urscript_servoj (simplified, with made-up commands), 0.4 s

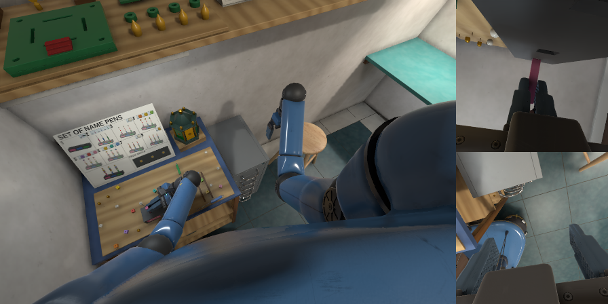R joints 26 18 97 0 -115 -26, 484 -415 226, 0 0 -100, 0 -100 0, 94. L joints -31 14 54 -51 -110 -52, 403 212 92, -9 91 -41, -100 -10 0, 10. Torso joints 768. Base. Camera 91 -23 927, 47 -18 -87, -35 -94 0
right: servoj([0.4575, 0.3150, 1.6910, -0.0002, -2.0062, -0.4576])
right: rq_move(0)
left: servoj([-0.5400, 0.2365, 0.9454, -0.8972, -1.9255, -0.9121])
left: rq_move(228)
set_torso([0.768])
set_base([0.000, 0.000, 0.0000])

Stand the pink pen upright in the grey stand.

right: servoj([0.4581, 0.3158, 1.6900, 0.0001, -2.0063, -0.4580])
left: servoj([-0.5479, 0.2259, 0.9660, -0.8837, -1.9257, -0.9125])
left: rq_move(235)
